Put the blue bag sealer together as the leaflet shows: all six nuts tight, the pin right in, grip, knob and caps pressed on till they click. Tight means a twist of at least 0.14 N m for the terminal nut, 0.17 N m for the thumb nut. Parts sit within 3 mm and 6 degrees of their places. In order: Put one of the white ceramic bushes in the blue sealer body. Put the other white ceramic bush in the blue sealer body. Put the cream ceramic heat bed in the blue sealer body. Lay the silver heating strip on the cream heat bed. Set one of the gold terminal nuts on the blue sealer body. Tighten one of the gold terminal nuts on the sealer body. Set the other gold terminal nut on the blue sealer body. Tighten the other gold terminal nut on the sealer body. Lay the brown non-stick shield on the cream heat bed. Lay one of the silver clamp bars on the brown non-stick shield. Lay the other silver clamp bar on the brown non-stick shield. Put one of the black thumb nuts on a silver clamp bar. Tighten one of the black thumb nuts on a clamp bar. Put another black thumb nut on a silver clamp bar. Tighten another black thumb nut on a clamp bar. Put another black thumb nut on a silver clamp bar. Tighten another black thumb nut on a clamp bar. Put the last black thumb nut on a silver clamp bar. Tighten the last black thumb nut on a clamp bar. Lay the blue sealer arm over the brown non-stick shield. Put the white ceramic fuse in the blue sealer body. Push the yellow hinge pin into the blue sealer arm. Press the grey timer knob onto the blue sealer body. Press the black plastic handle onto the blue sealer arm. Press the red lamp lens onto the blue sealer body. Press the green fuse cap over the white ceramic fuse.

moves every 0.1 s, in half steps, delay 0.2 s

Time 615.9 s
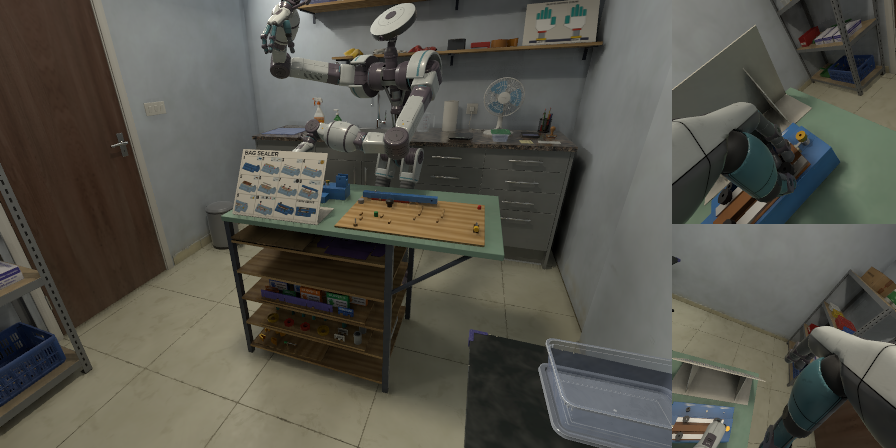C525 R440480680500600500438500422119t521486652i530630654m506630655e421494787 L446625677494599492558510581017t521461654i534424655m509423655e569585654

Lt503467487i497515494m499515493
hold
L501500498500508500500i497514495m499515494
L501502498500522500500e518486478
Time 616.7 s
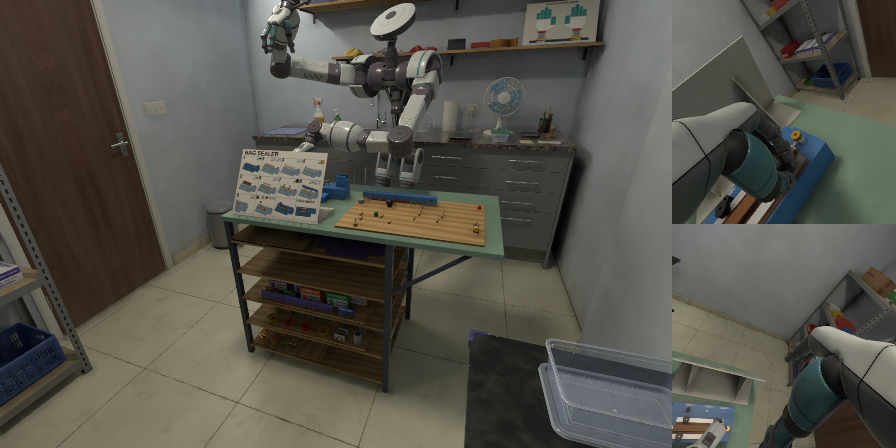C525 R440480680500600500438500422119t521486652i530630654m506630655e421494787 L446625677493599492574511567013t522459653i534426654m509425654e572583650

L500502496504572500500
L499502497504564502500e529450459
L499502497504544502500
L498502499502520501500
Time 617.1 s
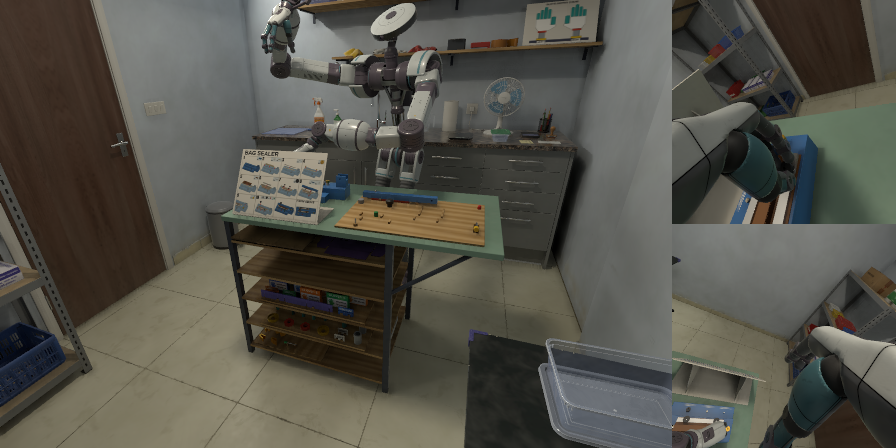C525 R440480680500600500438500422119t521486652i530630654m506630655e421494787 L446625677491600497597510520013t522459653i534426654m509425654e582574639

hold
hold
L497502501503504499500
L498502499503518499500
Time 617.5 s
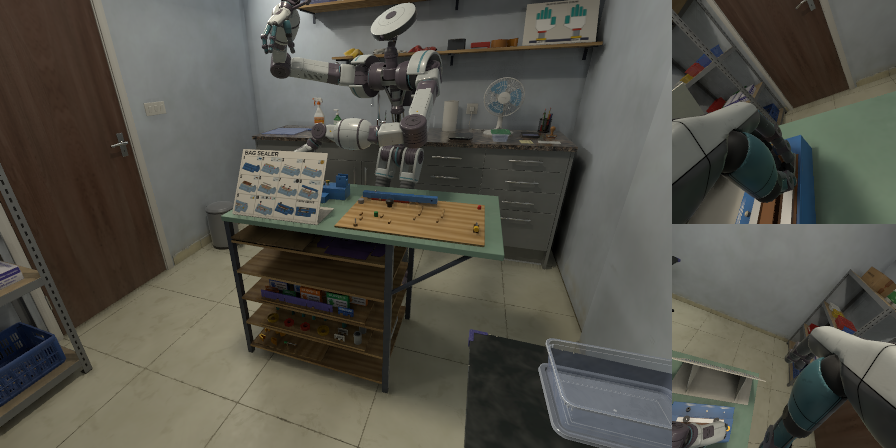C525 R440480680500600500438500422119t521486652i530630654m506630655e421494787 L446624677490599498599510507013t523459653i534426654m509425654e584569635

L496502498500534500500
L498502499500542500500t500469488
L498502499503544499500
L496502500503546499500
